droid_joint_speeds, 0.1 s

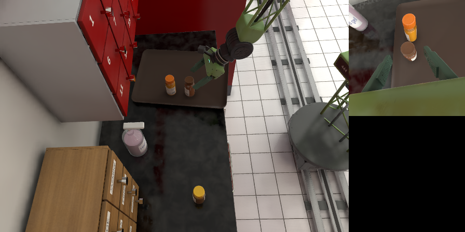R joints 13 35 123 0 -20 0, 857 -181 117, 67 -15 -73, -22 -97 0, 80. Torso joints 690. Camera 1078 487 1030, -8 -50 -86, -95 30 -8

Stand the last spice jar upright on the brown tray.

[-0.22, -0.14, 0.00, -0.03, 0.12, 0.03, 0.23, -0.001]
